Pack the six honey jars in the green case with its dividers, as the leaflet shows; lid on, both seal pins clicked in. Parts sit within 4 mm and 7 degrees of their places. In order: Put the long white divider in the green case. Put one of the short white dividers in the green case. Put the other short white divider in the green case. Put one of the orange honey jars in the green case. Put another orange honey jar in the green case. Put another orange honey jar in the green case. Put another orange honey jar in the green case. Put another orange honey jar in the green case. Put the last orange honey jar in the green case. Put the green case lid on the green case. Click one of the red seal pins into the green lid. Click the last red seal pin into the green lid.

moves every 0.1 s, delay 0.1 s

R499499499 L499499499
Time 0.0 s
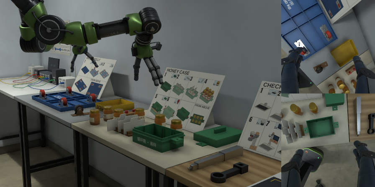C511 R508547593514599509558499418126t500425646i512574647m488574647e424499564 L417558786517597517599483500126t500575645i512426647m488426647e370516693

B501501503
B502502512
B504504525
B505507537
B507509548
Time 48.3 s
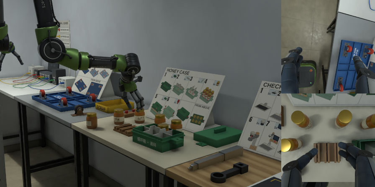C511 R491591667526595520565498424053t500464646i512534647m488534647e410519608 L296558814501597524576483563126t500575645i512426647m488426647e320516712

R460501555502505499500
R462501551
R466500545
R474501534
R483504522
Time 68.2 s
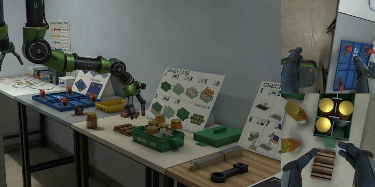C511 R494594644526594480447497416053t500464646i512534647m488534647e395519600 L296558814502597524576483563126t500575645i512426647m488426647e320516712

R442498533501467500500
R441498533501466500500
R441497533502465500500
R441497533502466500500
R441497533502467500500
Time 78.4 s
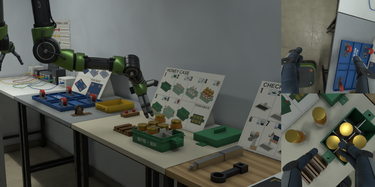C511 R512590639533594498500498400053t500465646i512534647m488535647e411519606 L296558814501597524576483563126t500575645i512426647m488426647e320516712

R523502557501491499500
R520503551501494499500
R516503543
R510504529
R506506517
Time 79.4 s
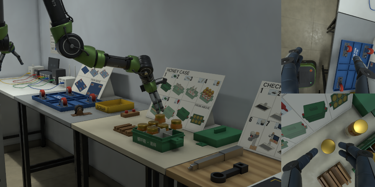C511 R523593667534594503513499401053t500465646i512534647m488535647e429515616 L296558813502597524576483563126t500575645i512426647m488426647e320516712

R502511500
R503516500
R504517500
R503515499
R502513499
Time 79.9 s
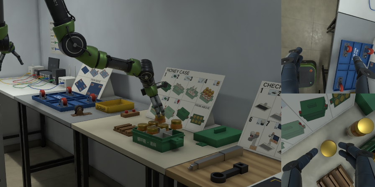C511 R524599667534594503513499401053t500465646i512534647m488535647e433514617 L296558814502597524576483563126t500575645i512426647m488426647e320516712

R501508499
hold
R500501499
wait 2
Rt500504500i500496500m500495500
Rt500505500i500495500
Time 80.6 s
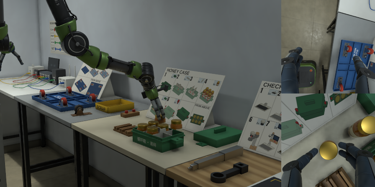C511 R524601667534594503513499401051t500465646i512534647m488534647e434514618 L296558813502597524576483563126t500575645i512426647m488426647e320516712

Rt500505500i500495500m500495500
Rt500505500i500495500m500494500
Rt500505500i500495500m500494500
Rt500501500i500495500m500499500
Rt500511497i500492498m500491498
Rt500523491i500483495m500482494
R500498499t500533486i500476492m500474491
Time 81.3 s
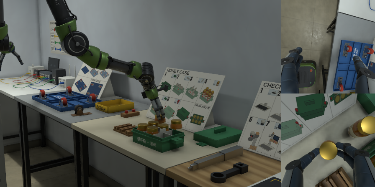C511 R524601667534594503513499401039t500472645i512527647m488528647e434513618 L296558813502597524576483563126t500575645i512426647m488426647e320516712

R500489498t500531487i500476492
R500478495i500475491m500473491
R500466485
R500457472
R502456457
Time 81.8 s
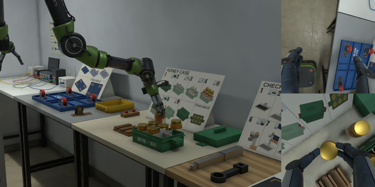C511 R524592663534594504513499401037t500473644i512527646m488528647e430515615 L296558814501597524576483563126t500575645i512426647m488426647e320516712

R504459447500501500500
R506465439500502500500
R509471435500503500500
R511477433500503500500
R513482432499503500500
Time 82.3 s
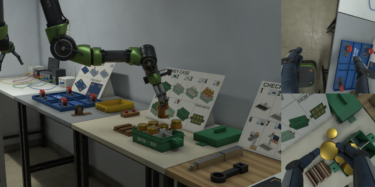C511 R527578639534594503510500401037t500473644i512527646m488528647e425517608 L296558813502597524576483563126t500575645i512426647m488426647e320516712

R515489432499503500500
R516496433499503500500
R515506440
R512512450499502500500
R507515467
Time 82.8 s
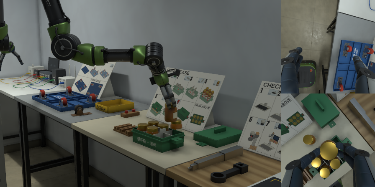C511 R534578613534594502507499400037t500473644i512527646m488528647e430516603 L296558813502597524576483563126t500575645i512426647m488426647e320516712

R503514482
R500509492
hold
hold
R499499500
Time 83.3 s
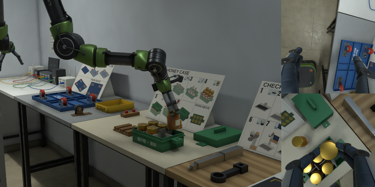C511 R535582609534594501506498400037t500473644i512527646m488528647e432515601 L296558813501597524576483563126t500575645i512426647m488426647e320516712

hold
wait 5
R499503500499500501500
R499507500499500502500
R499511500
R499513500
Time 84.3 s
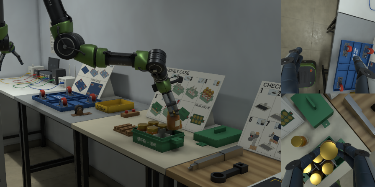C511 R535583609533594500506498400037t500473644i512527646m488528647e433515602 L296558813501597524576483563126t500575645i512426647m488426647e320516712

R499516499
R499517499
R499520499
R499521499
R499522500
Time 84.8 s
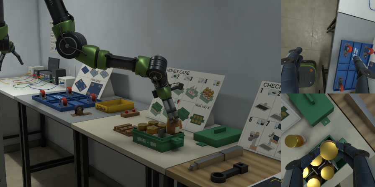C511 R535591609533595500506498400037t500473644i512527646m488528647e436514601 L296558813501597524576483563126t500575645i512426647m488426647e320516712

R499522500
R499519500
R499514499
R499507499
R499503499
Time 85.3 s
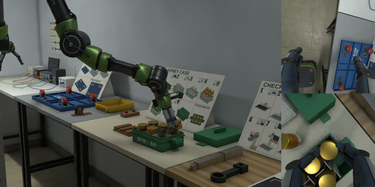C511 R535599609533595500506498400037t500473644i512527646m488528647e438513601 L296558813501597524576483563126t500575645i512426647m488426647e320516712

hold
hold
hold
R499500500t500515495i500487496m500486496
Rt500499500i500499500m500499500
Rt500499500i500501500m500501500
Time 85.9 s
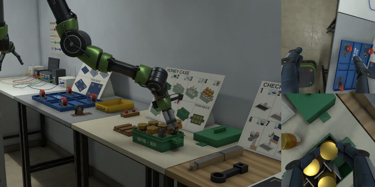C511 R535600609533594500506498400040t500471645i512528647m488529647e439513601 L296558813501597524576483563126t500575645i512426647m488426647e320516712

R499499499t500498500i500503500m500503500
Rt500497500i500504500m500504500
R499498499t500495500i500505500m500505500
R499495499t500495501
R499491500
R500488501
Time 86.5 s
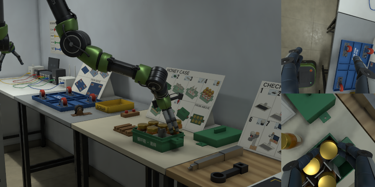C511 R535599609533595500506498400052t500465645i512534647m488534647e438513601 L296558813501597524576483563126t500575645i512426647m488426647e320516712

R501485504
R504483514500502500500
R508482525500504501500
R511483539499512502500
R513486550499520503500
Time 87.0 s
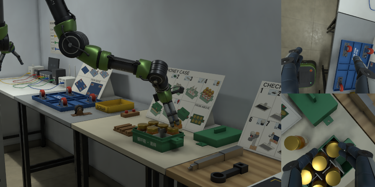C511 R537593616532595498501497400053t500465646i512534647m488535647e437513604 L296558813501597524576483563126t500575645i512426647m488426647e320516712

R511491557500526500500
R509495558501528497500
R504499552502525495500
R501502543502519495500
R498505529502512497500
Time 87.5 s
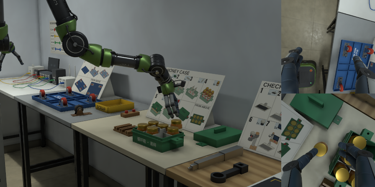C511 R540591637530594487469497405053t500465646i512534647m488535647e436513611 L296558814501597524576483563126t500575645i512426647m488426647e320516712

R498507516
R499506507
hold
R500501500
hold
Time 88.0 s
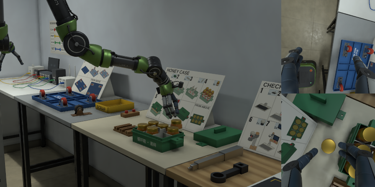C511 R540593643531594486461499408053t500465646i512534647m488535647e436513614 L296558813502597524576483563126t500575645i512426647m488426647e320516712

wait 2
R501505498
R502511497
R503515497
R503516497
R502516498
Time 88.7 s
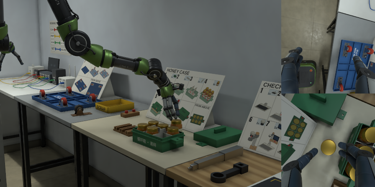C511 R541597642531594486461499408053t500465646i512534647m488535647e439512614 L296558813502597524576483563126t500575645i512426647m488426647e320516712

R502513498
R501508499
hold
hold
hold
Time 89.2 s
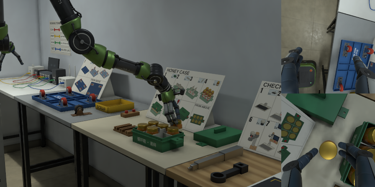C511 R541601642531594486461499408053t500465646i512534647m488535647e442511614 L296558813502597524576483563126t500575645i512426647m488426647e320516712

Rt500504500i500496500m500495500
Rt500505500i500495500
Rt500505500i500495500m500495500
Rt500505500i500495500m500494500
Rt500505500i500495500m500494500
Rt500501500i500499500m500499500
Rt500512496i500491497m500491497
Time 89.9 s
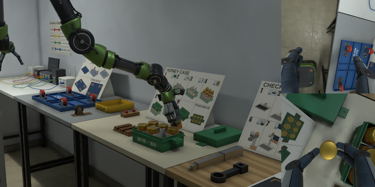C511 R541601642531594486461499408042t500470646i512529647m488529647e442511614 L296558813502597524576483563126t500575645i512426647m488426647e320516712

Rt500524491i500482494m500482494
R500498499t500533486i500475492m500475491
R500491499t500531487
R500481497i500475492m500474491
R499467493
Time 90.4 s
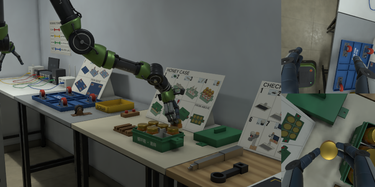C511 R542599642531594486461499408038t500473644i512528646m488528646e440512614 L296558813501597524576483563126t500575645i512426647m488426647e320516712

R497456486
R494450476
R491451466
R485458457500501499500
R480467451
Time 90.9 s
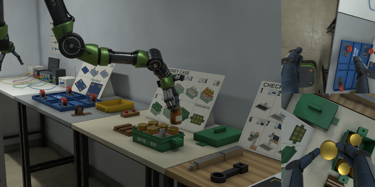C511 R539581632532594487461500408038t500473644i512528646m488528646e430516609 L296558813502597524576483563126t500575645i512426647m488426647e320516712

R474479447
R471490445499500501500
R469500445498501501500
R470507448498501501500
R476510454
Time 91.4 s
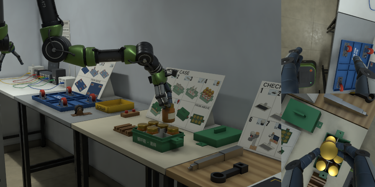C511 R528577610531594485461499408038t500473644i512528646m488528646e417519605 L296558813502597524576483563126t500575645i512426647m488426647e320516712

R483511461
R490511474
R495510485
R498507493
R499503497
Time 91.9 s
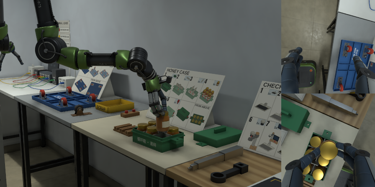C511 R523581599531594485460498408038t500473644i512528646m488528646e414519604 L296558813501597524576483563126t500575645i512426647m488426647e320516712

hold
hold
R499502500500500501500
R499507500500500502500
R499511500
R500514500
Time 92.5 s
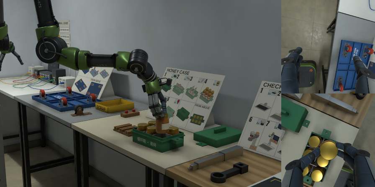C511 R523584599529594484460497408038t500473644i512528646m488528646e415519603 L296558813502597524576483563126t500575645i512426647m488426647e320516712

R499516500
R499518500
R499520499
R499522499
R499523499
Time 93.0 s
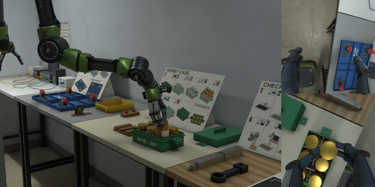C511 R523592599529594484460497408038t500473644i512528646m488528646e417519603 L296558813502597524576483563126t500575645i512426647m488426647e320516712

R499522500
R499519499
R499514499
R499508499
hold
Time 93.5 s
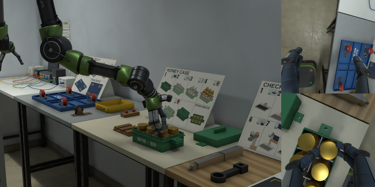C511 R523600599529594485460497408038t500473644i512528646m488528646e419518603 L296558813501597524576483563126t500575645i512426647m488426647e320516712

hold
hold
R499499500
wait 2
R499500499t500515496i500487497m500486497 L508500495500501500500t500491500i500509500m500509500
R500501499t500499500i500499500m500499500 L519501491500502500500t500488500i500512500m500512500
Rt500499500i500501500m500501500 L535503484500504501500t500489500i500511500m500511500
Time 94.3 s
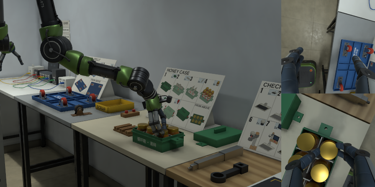C511 R523600599529594484460497408040t500472645i512528647m488528647e420518603 L299558812502597524576483562117t500568646i512434647m488434647e321516711

R499500500t500498500i500503500m500503500 L548505479500505502500t500489499i500511499m500511499
R499499500t500497500i500503500m500504500 L557505475500507502500t500489500i500511500m500511500
R500497499t500495500i500504500m500505500 L562506473500509502500t500489500i500511500m500511500
R500491499i500504500 L563506472500510502500t500488500i500512500m500512500
R499483499i500503500m500502500 L564506472500511503500t500489500i500512500m500512500
